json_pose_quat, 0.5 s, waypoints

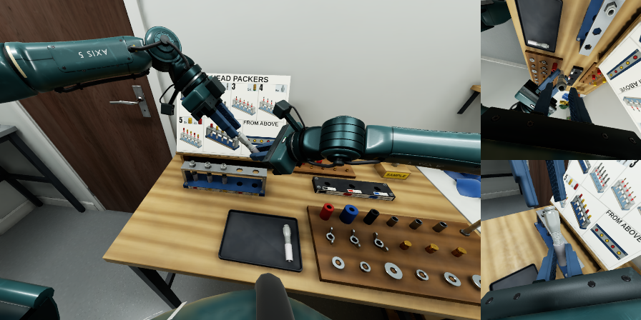R 483 20 220, 50 65 -57, 86 -38 34, 17. L 484 81 286, -1 -65 -76, 100 -1 0, 29. Base. Head 8 39. Camera 114 12 492, 77 11 -63, 14 -99 0
{"right": {"position": [0.483, 0.020, 0.220], "rotation": [0.113, -0.696, -0.547, -0.451], "gripper": 0.017}, "left": {"position": [0.484, 0.081, 0.286], "rotation": [0.243, 0.665, 0.661, -0.248], "gripper": 0.029}, "base": [0.000, 0.000, 0.000], "head": [0.142, 0.680]}

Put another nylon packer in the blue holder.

{"right": {"position": [0.482, 0.019, 0.220], "gripper": 0.010}, "left": {"position": [0.485, 0.070, 0.272], "rotation": [0.247, 0.665, 0.660, -0.249]}, "base": [-0.001, 0.000, 0.000], "head": [0.132, 0.679]}
